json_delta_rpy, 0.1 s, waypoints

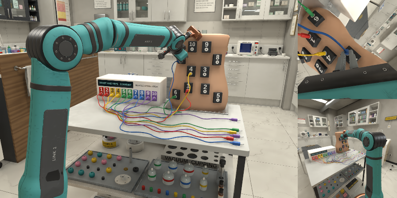R 674 -550 284, 79 -33 -52, 60 56 57, 12. Camera -530 -265 411, 96 -10 -27, -10 -100 0

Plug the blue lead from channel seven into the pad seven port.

{"arm": {"position": {"x": 8.0, "y": -6.9, "z": -1.6}, "rotation": {"roll": -0.1, "pitch": 0.3, "yaw": -0.8}, "grip": 0.00}}
